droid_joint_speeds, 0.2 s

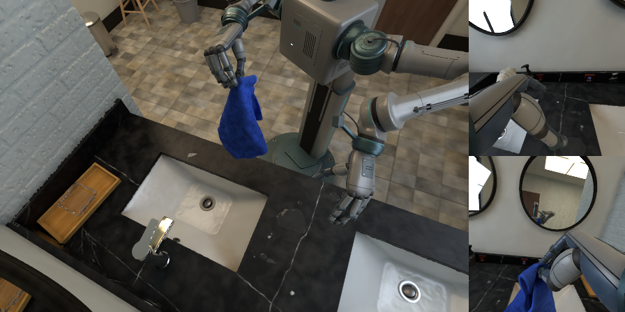R joints 143 27 70 109 63 40 -86, 502 146 1220, 24 62 -75, 90 15 41, 0, tips 17 32 120, 21 48 119, 4 45 122, -12 48 119, -28 50 106. L joints 70 118 121 131 47 70 -104, 456 456 1055, 48 -19 -85, -50 -86 -9, 93, tips 15 10 122, 21 -103 119, 4 -105 123, -13 -106 119, -28 -102 98. Torso joints 765. Camera 719 540 1643, -22 -46 -86, -83 56 -9

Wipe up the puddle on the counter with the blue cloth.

[-0.01, 0.00, -0.01, 0.01, -0.02, 0.00, 0.02, 1.00, 0.000, 0.000, 0.000, 0.000, 0.000, 0.000, 0.000, 0.000, 0.000, 0.000, 0.000, 0.000, 0.000, 0.000, 0.000, 0.46, -0.07, -0.58, 0.10, -0.35, -1.11, 1.45, 0.00, 0.000, 0.000, 0.000, 0.000, 0.000, 0.000, 0.000, 0.000, 0.000, 0.000, 0.000, 0.000, 0.000, 0.000, 0.000, 0.005]
